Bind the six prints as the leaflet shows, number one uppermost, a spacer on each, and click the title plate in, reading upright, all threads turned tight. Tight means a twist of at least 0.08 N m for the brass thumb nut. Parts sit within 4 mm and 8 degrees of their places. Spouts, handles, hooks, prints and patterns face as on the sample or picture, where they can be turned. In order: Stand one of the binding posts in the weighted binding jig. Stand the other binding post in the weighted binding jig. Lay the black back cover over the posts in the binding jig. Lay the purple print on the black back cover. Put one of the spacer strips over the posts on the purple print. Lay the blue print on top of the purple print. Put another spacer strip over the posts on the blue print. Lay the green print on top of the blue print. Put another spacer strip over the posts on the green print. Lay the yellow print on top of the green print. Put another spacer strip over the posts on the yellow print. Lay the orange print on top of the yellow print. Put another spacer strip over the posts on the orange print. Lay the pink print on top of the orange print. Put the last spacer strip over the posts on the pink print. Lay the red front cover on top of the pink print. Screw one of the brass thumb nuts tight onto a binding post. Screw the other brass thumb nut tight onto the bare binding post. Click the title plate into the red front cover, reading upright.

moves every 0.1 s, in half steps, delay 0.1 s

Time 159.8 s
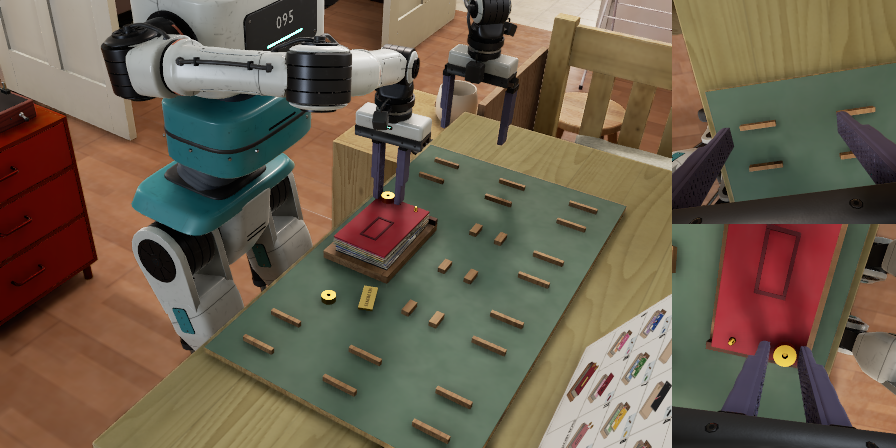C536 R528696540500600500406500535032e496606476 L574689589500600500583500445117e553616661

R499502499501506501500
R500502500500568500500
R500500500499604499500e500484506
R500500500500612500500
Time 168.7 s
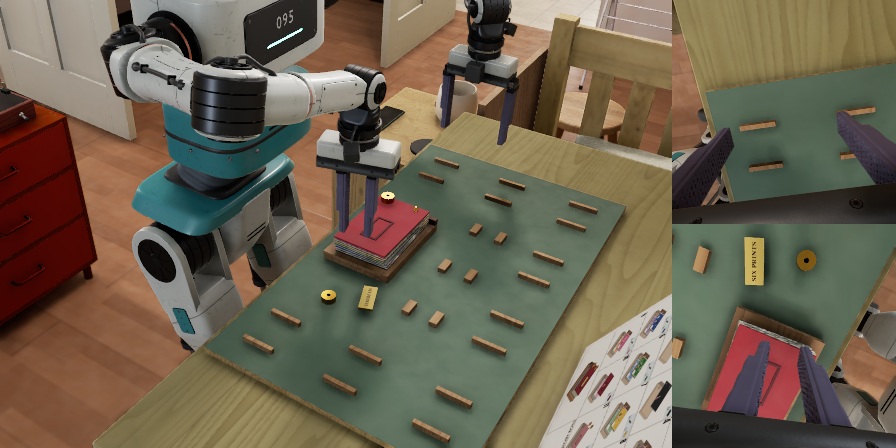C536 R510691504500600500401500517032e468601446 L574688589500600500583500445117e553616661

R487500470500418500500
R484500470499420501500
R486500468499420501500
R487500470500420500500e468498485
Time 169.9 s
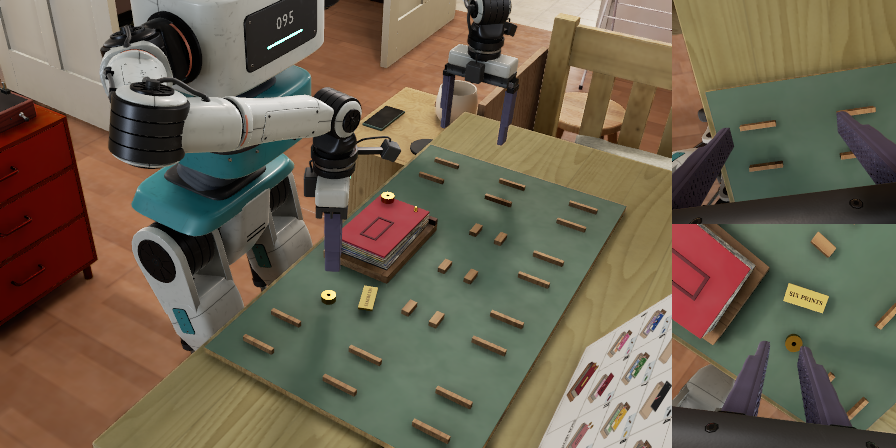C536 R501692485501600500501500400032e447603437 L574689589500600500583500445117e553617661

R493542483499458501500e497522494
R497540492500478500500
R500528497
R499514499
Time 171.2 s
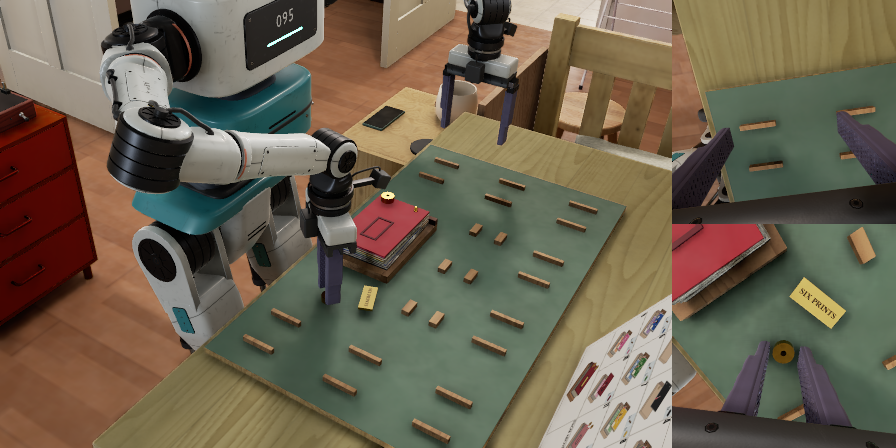C536 R500707482500600500527500404032e447612436 L574689589500600500583500445117e553616661

R500506500
hold
hold
R500500500500500500481
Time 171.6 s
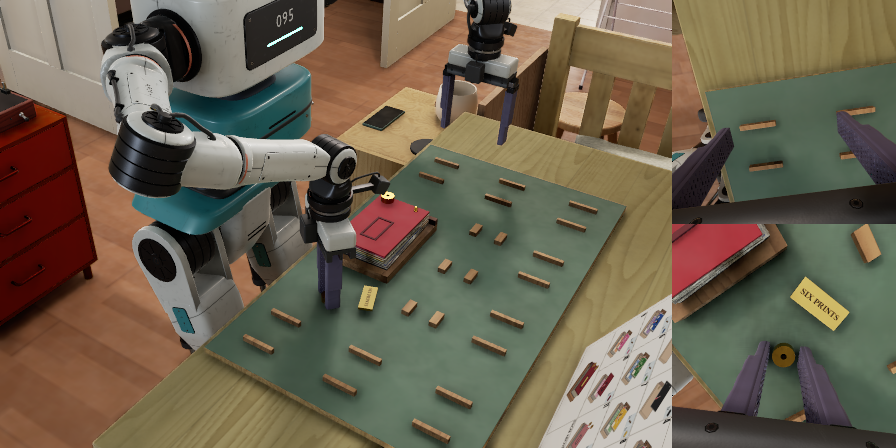C536 R500708482500600500528500404032e448612436 L574689589500600500583500445117e553616661

hold
hold
hold
R500496500
R500484500
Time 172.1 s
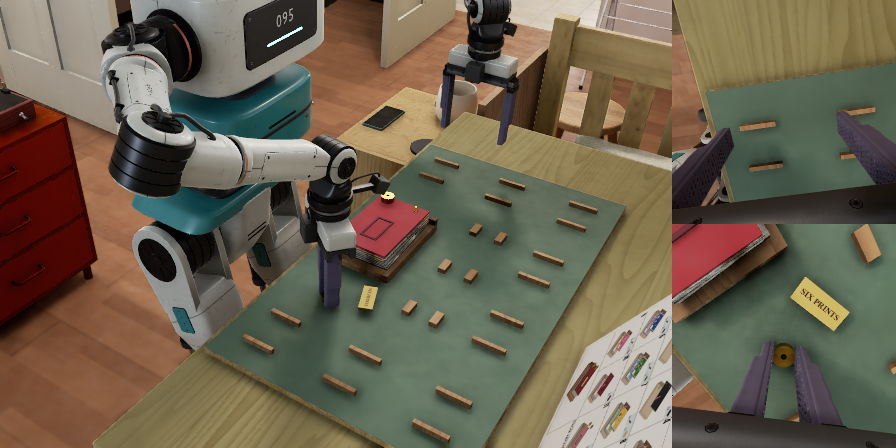C536 R500708482500600500528500404023e448612436 L574689589500600500583500445117e553616661

R501468501
R511444512500498500500
R521426527500494500500e523460513
R538436550500488500500e554460524
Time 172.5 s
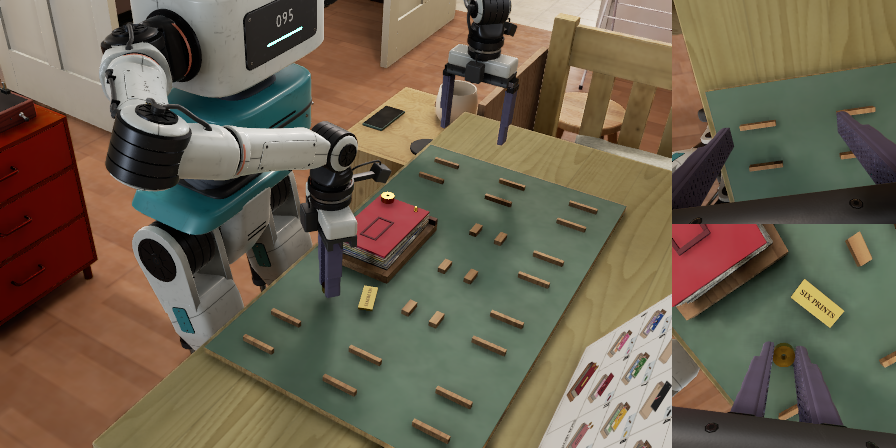C536 R501699483500600500529500404023e449606437 L574689589500600500583500445117e553616661

R555458571500484500500
R567480581500482500500
R568494586500482500500
R570500587500482500500
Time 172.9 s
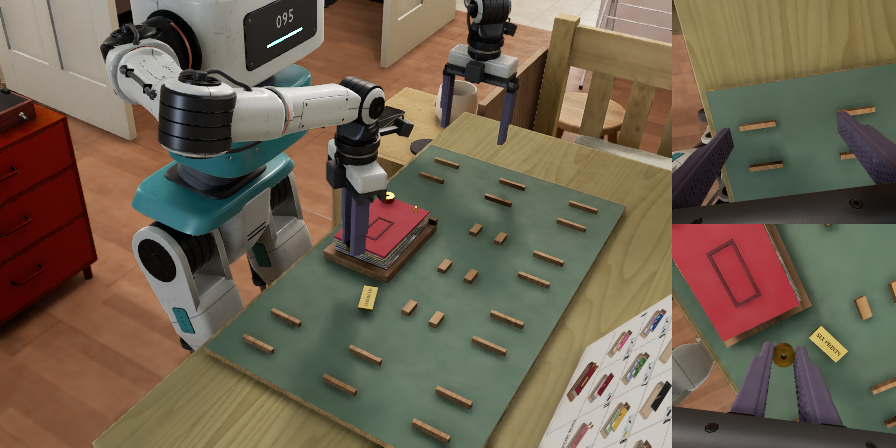C536 R514691499500600499540500408023e469603447 L574689589500600500583500445117e553616661

R570500587501482499500e584504568
R570500587501480499500e574506570
R568500583501480499500e569508576
R561502576501484499500
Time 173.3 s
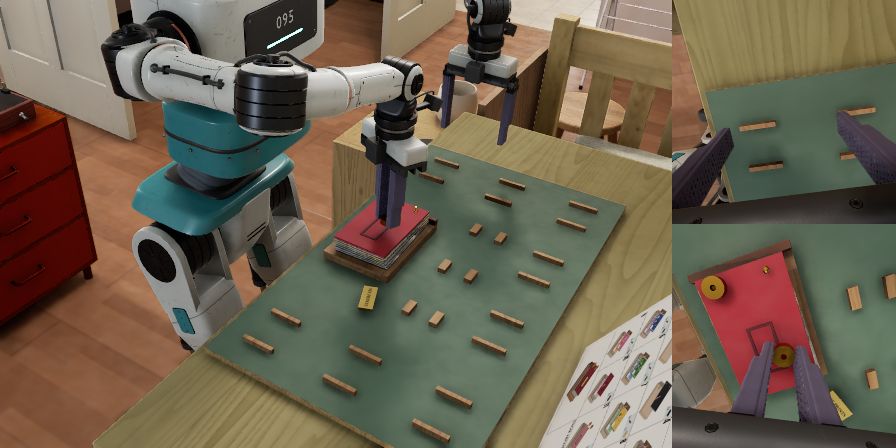C536 R529691518499600499553500415023e487605463 L574689589500600501583500445117e553616661

R552502565501486499500
R536504543500490497500
R521506524500494497500
R510504509
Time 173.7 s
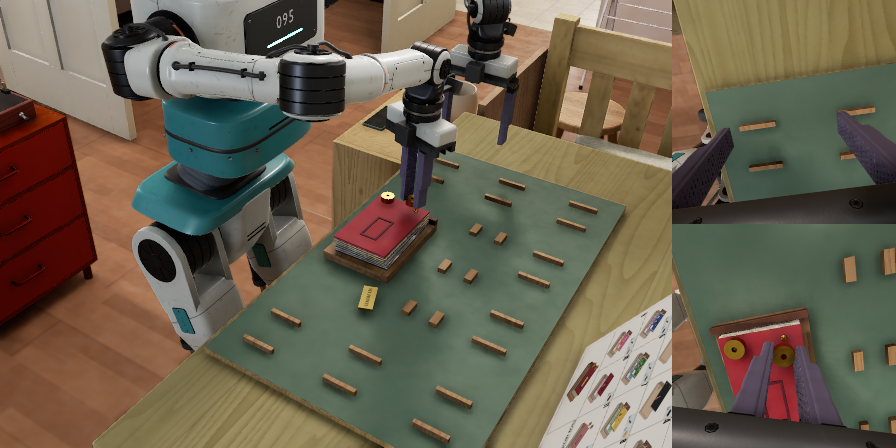C536 R539692531499600499561500421023e495607474 L574689589500600500583500445117e553616661

hold
hold
hold
hold
R500504500
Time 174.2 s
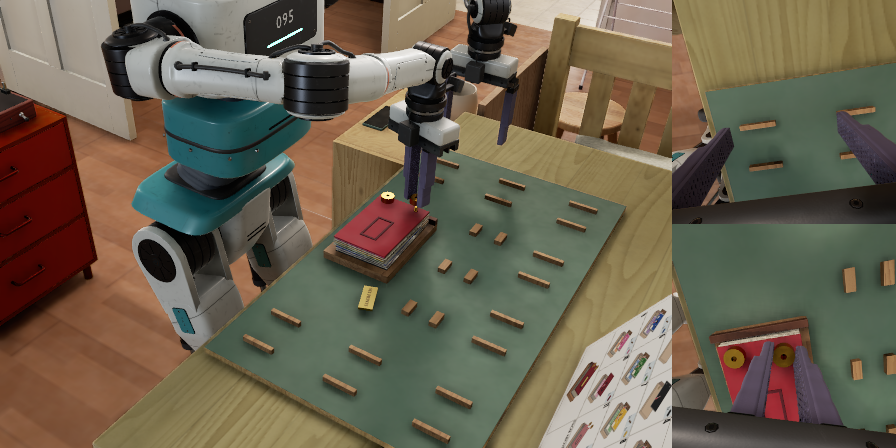C536 R540692531500600500561500421023e495607474 L574689589500600500583500445117e553616661

R501508499
R500510500
R500510500
R500508500
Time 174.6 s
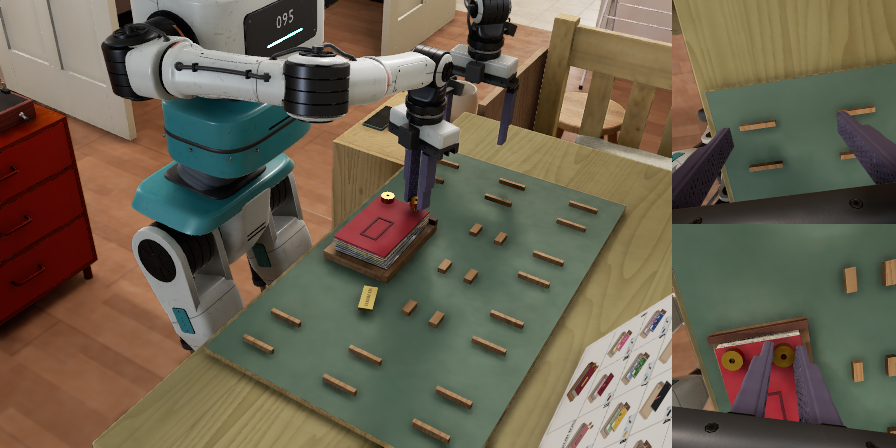C536 R540694531500600500561500421023e495608474 L574689589500600500583500445117e553616661

R500508500
R500510500
R500508500
R500504500
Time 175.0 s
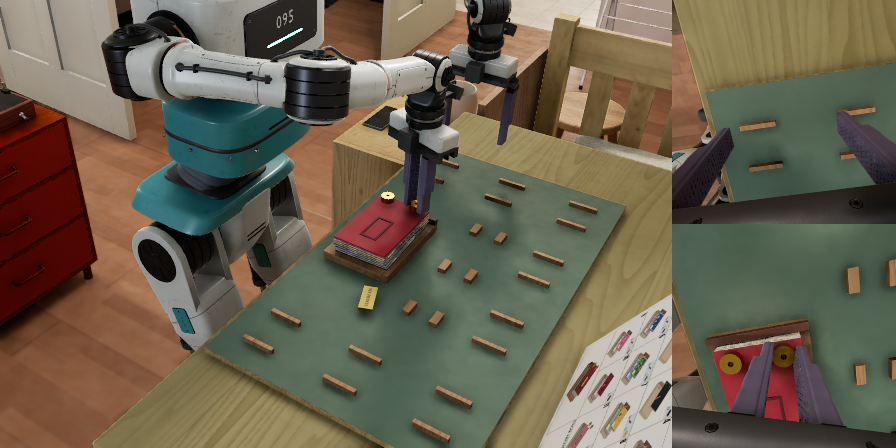C536 R540695531500600500561500421023e495609474 L574689589500600500583500445117e553616661

hold
hold
R500504500500548500500
R499504499500598500500
R499504499500616500500
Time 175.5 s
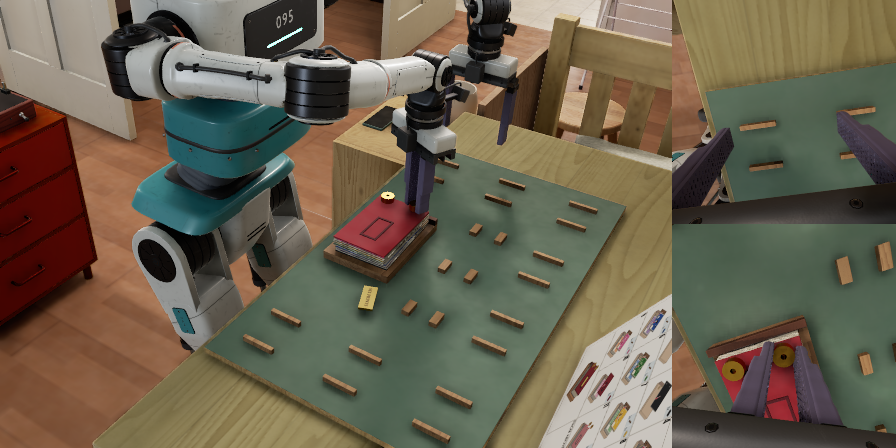C536 R540695531500600500530500405023e495609474 L574689589500600500583500445117e553616661

R500504500500616500500e499488501
R500504500500616500500
R500504500500616500500
R500504500500616500500
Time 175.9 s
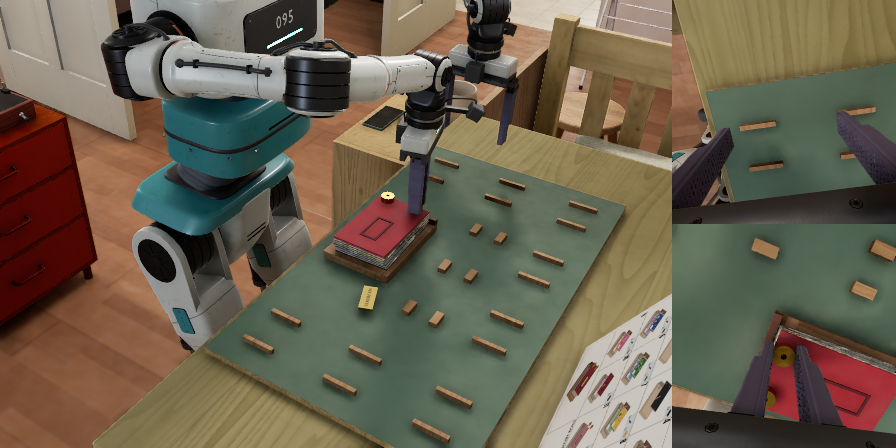C536 R540695531500600499446499416023e495607475 L574689589500600500583500445117e553616661

R500504500501618499500e499486501
R500504500501618499500
R500504500500616500500
R500504500500616500500
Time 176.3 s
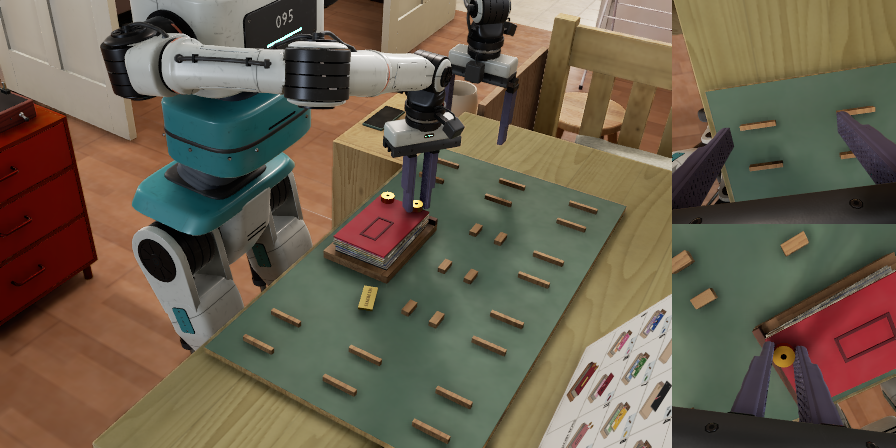C536 R540696531500600500403500477023e495604475 L574688589500600500583500445117e553616661

R500504500500616500500e500482508
R500504500500616500500
R500504500500618500500
R500504500500618500500
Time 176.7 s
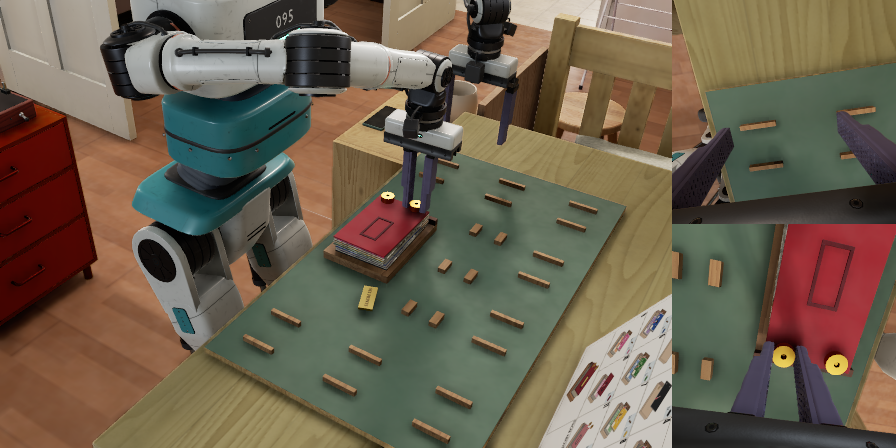C536 R540696531500600500428500569023e495600478 L574689589500600500583500445117e553616661

R500504500499616499500
R500504500499616499500e501476517
R500504500500616500500
R501504499500618500500
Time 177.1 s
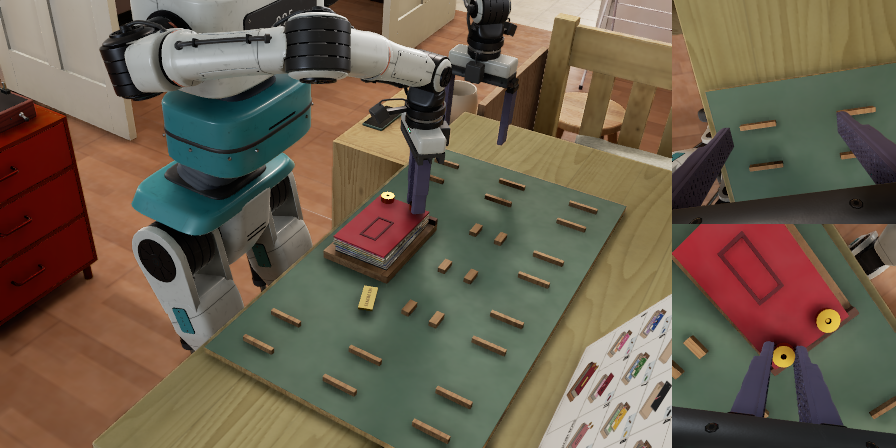C536 R540696531500600500506500600023e495596480 L574689589500600500583500445117e553616661

R501504499500618500500
R501504499500616500500
R501504499499616499500
R501504499497616500500e500472530
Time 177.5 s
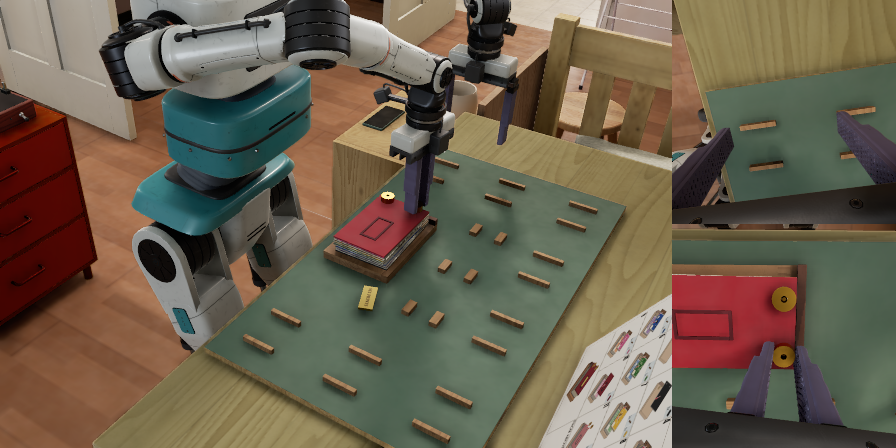C536 R540696531500600501581500559023e495591483 L574689589500600500583500445117e553616661

R501504499499616501500
R501504499500618500500
R501506499499610499510
R501506499499574499509
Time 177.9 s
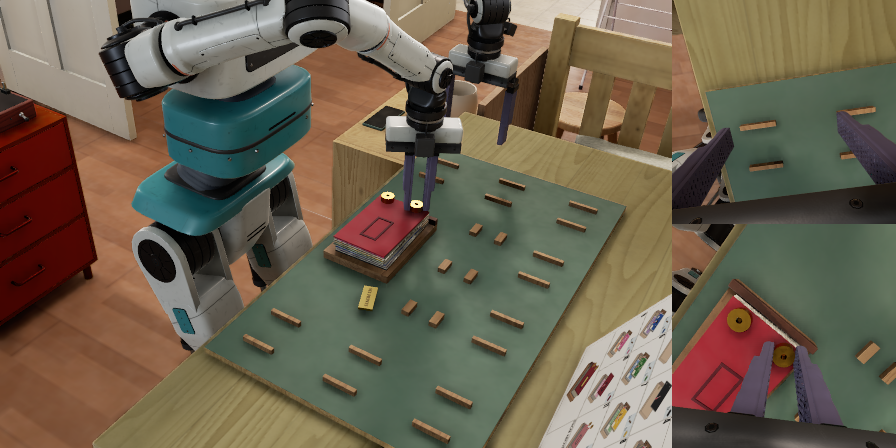C536 R540696531500600500597500477023e495586489 L574688589500600500583500445117e553616661

R501504499500534500500
R501504499500512500500
R500504500
hold
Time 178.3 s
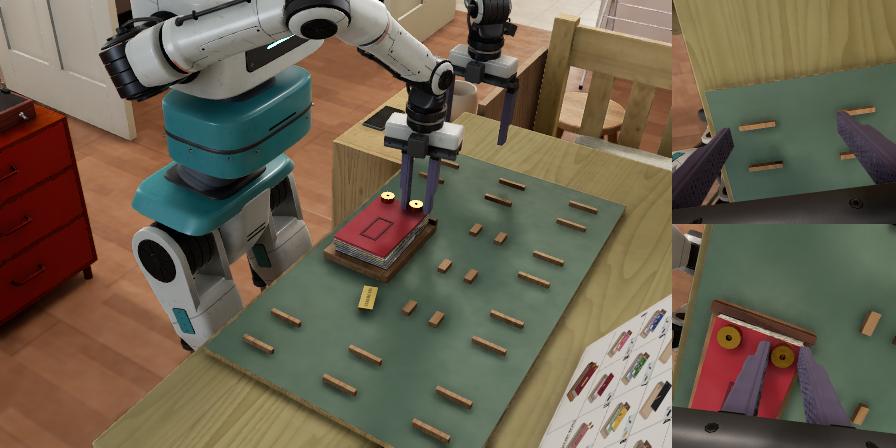C536 R540696531500600500593500462032e495585490 L574689589500600500583500445117e553616661

hold
hold
hold
R499498499500452500500
R499496499500402500500
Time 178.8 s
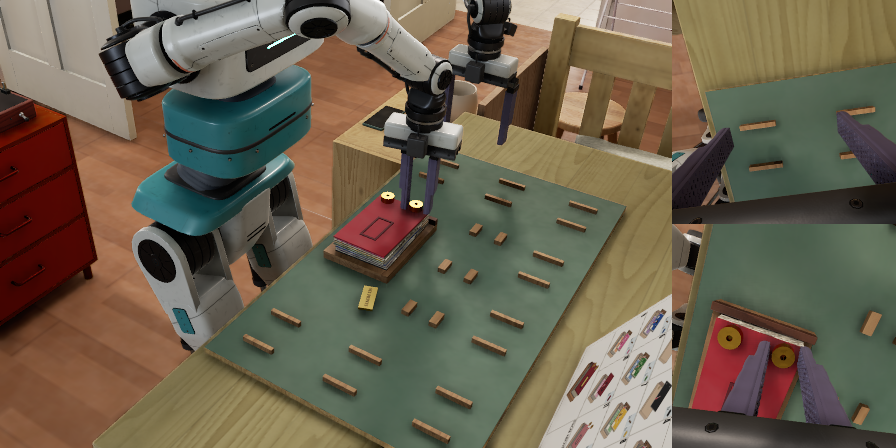C536 R540696531500600500597500476032e495585489 L574689589500600500583500445117e553616661

R500498500500386500500
R500500500500386500500
R500500500500384500500
R500500500500384500500
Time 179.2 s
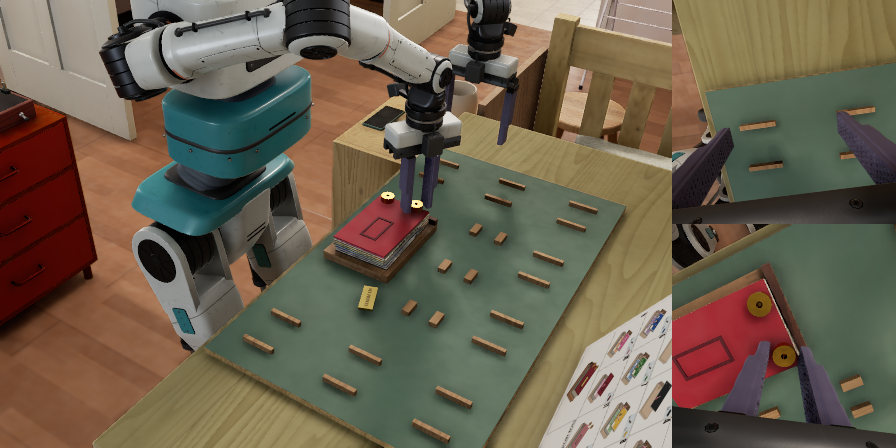C536 R540696531500600500587500550032e495590485 L574689589500600500583500445117e553616661

R500500500500386500500
R501500501500386500500
R501500499500384500500e501518487
R500502500500384500500
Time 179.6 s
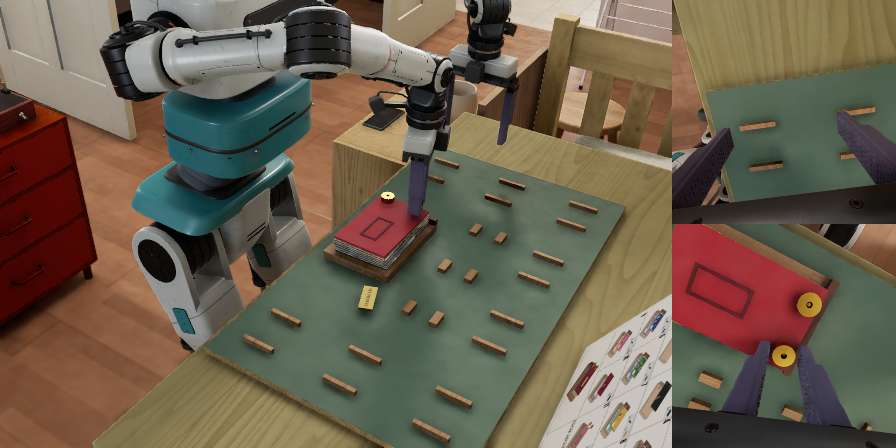C536 R540696531500600500506500600032e495597480 L574689589500600500583500445117e553616661

R499500501501384499500
R500500500500384500500
R501500499500384500500
R500502500500384500500
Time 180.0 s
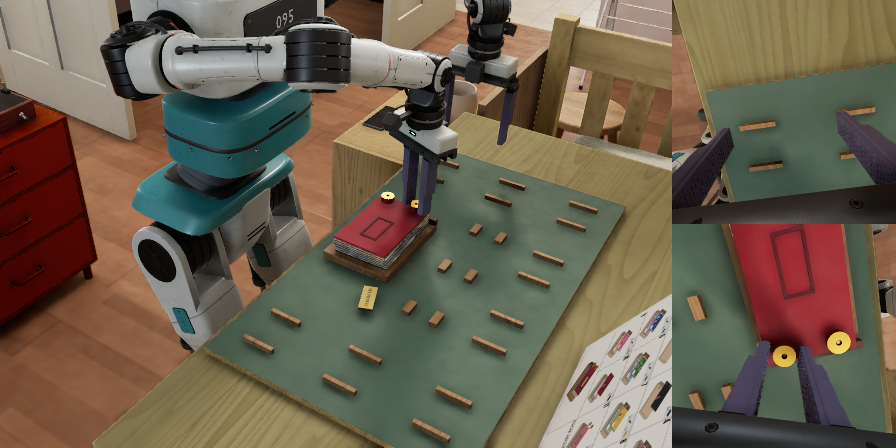C536 R540696531500600500426500568032e495601477 L574689589500600500583500445117e553616661

R500500500500384500500e500512494
R500500500500386500500
R500500500500386500500
R500500500500384500500
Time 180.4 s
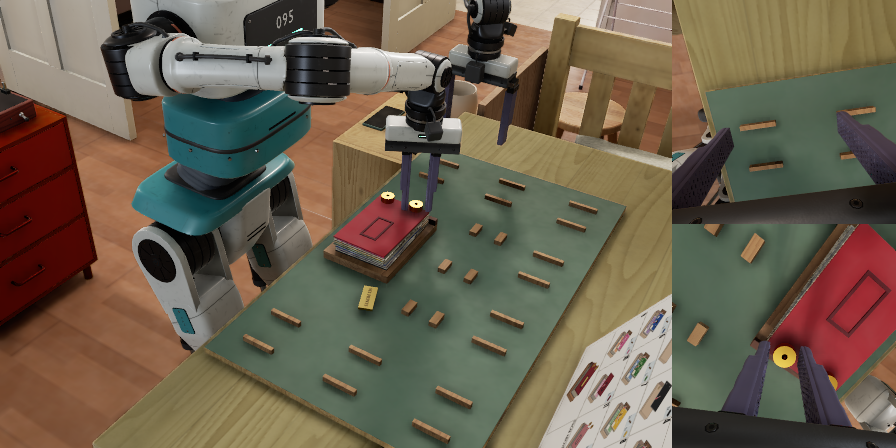C536 R540696531500600500401500487032e495604476 L574689589500600500583500445117e553616661

R500500500500384500500
R500500500500384500500
R500500500499384501500e501506501
R500500500500384500500
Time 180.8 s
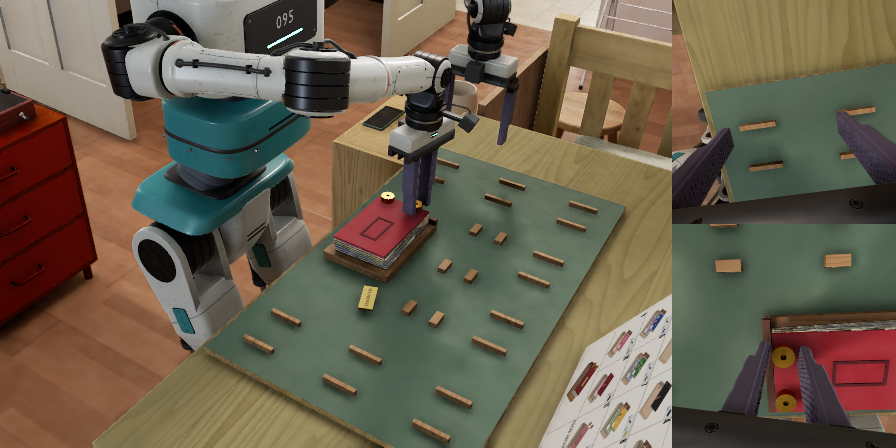C536 R540696531500600500447500415032e495607475 L574689589500600500583500445117e553616661

R500500500500384500500
R500500500500386500500
R500500500500386500500
R500500500500392500481
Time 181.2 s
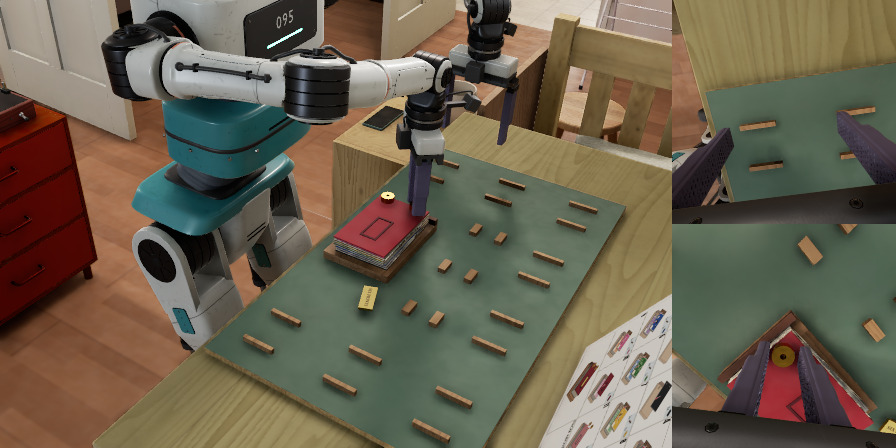C536 R540696531500600500532500405032e495610474 L574689589500600500583500445117e553616661

R500500500499426499500
R500500500499474499500
R500500500500538500500e502490504
R500502500501590501500
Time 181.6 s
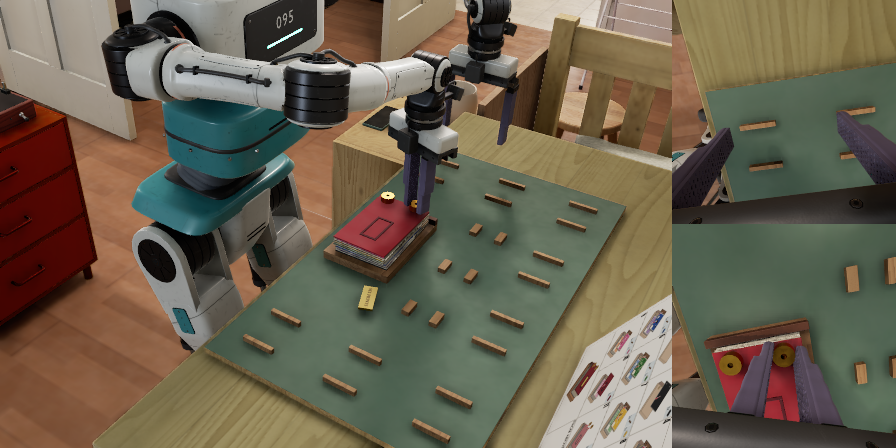C536 R540696531500600500550500413023e495609474 L574688589500600500583500445117e553616661

R500502500500612500500
R500500500500616500500
R500500500500616500500
R501500501500616500500e500486506
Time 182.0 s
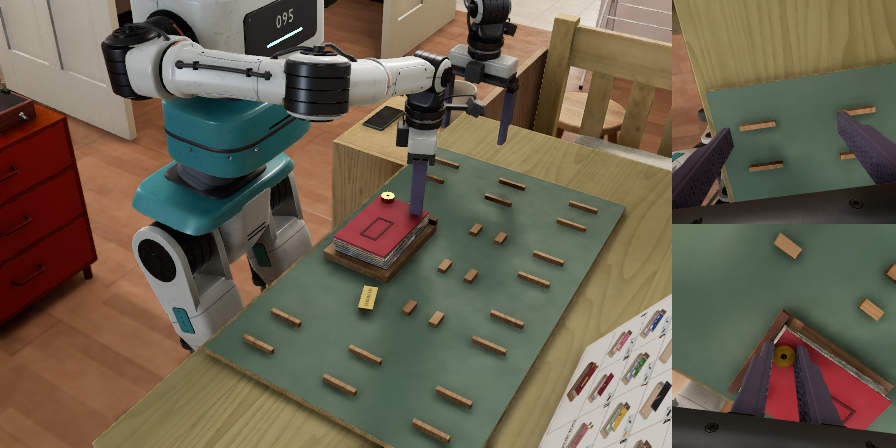C536 R540696531500600500466500406023e495608474 L574689589500600500583500445117e553616661

R501502501500616500500
R501500501501616499500
R501500501501616499500
R503500500501616499500
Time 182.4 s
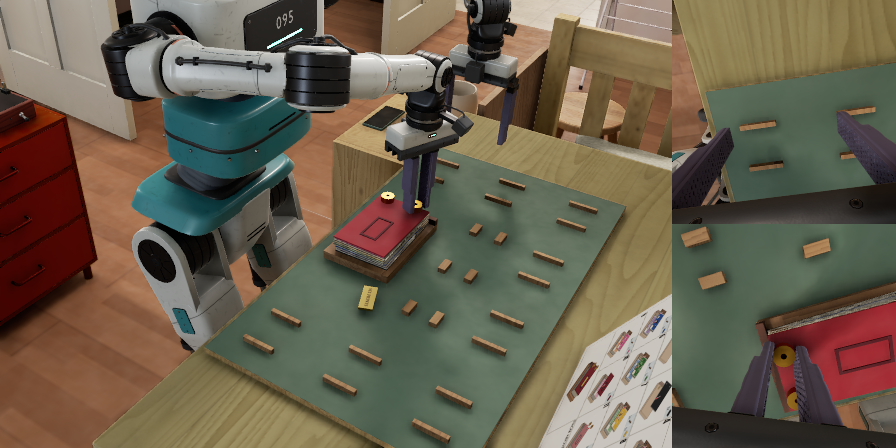C536 R540696531499600500406499466023e495605475 L574689589500600500583500445117e553616661

R503500500499616499500e499482504
R503500500499614499500
R503502500499616499500
R501502499500616497500
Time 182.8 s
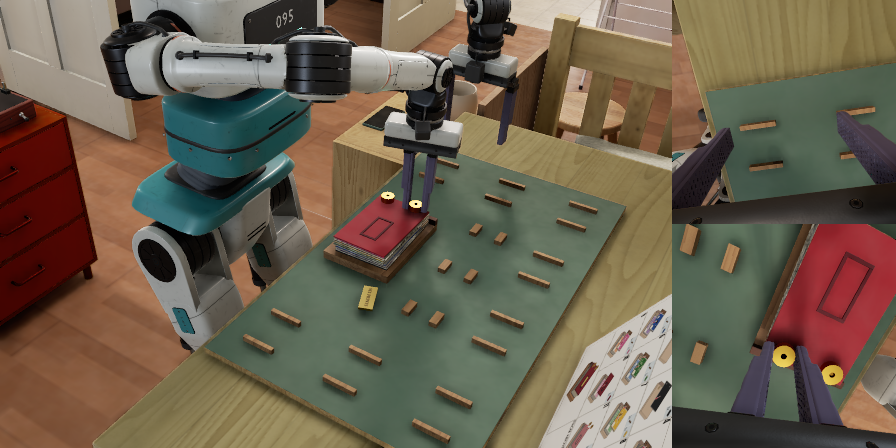C536 R540696531499600500414499551023e496602477 L574689589500600500583500445117e553616661

R501500499500616497500e499476510
R501500499499616499500
R501500499499616499500
R501500499499616499500
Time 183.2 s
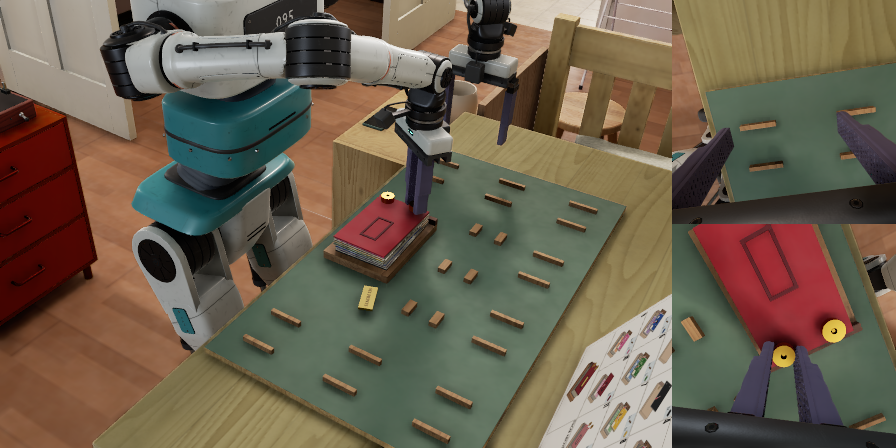C536 R540696531500600500485500599023e495598479 L574689589500600500583500445117e553616661

R501500499500616500500
R501502499500614500500
R501502499497614500500e500472521
R501500499497616500500
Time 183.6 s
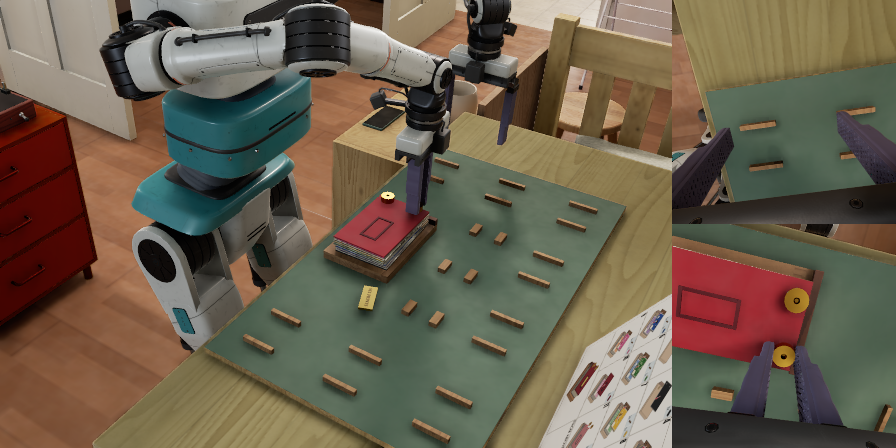C536 R540696531500600500566500575023e495593482 L574688589500600500583500445117e553616661

R500500497499616501500
R499500499500616500500
R500502500499616499500
R500502500499608501510
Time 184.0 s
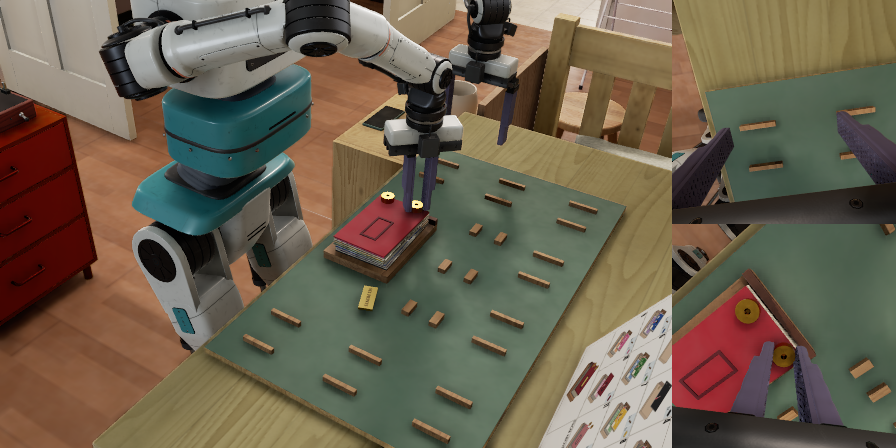C536 R540696531500600500600500496023e495588487 L574689589500600500583500445117e553616661

R500500500499572501509
R500500500500534500500
hold
R500500500500502500500
